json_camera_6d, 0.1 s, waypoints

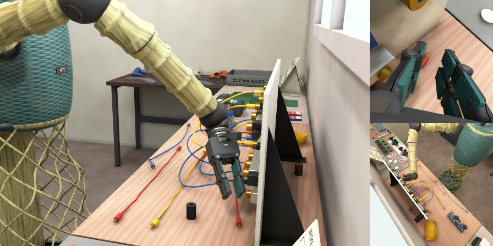R 127 176 1001, 18 87 -47, -97 7 -25, 26. Camera 527, 0 -96 -27
{"arm": {"position": [0.127, 0.176, 1.001], "rotation": [0.185, -0.496, -0.848, -0.965, 0.070, -0.252], "gripper": 0.026}}

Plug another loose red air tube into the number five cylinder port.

{"arm": {"position": [0.142, 0.230, 0.985], "rotation": [0.113, -0.492, -0.863, -0.987, 0.046, -0.155], "gripper": 0.026}}
